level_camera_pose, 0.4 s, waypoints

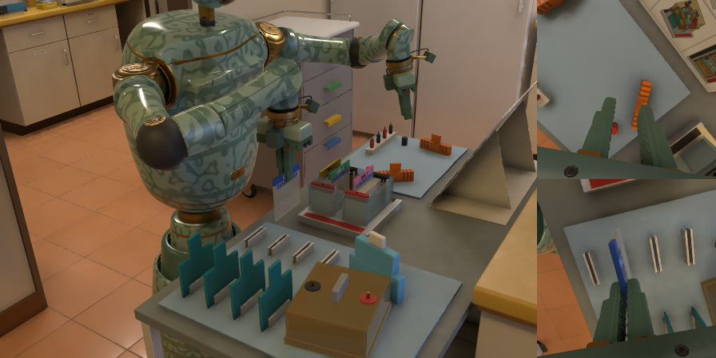R 13 534 1136, 1 100 1, 82 0 -57, 4. L 347 535 1494, 18 98 1, 2 0 -100, 24. Base. Camera 725, -2 43 90, 100 5 0
R503634534501600501582500443004 L587634624518598501502500400024 B500500500

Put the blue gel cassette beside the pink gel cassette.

R536623551505600506582500443000
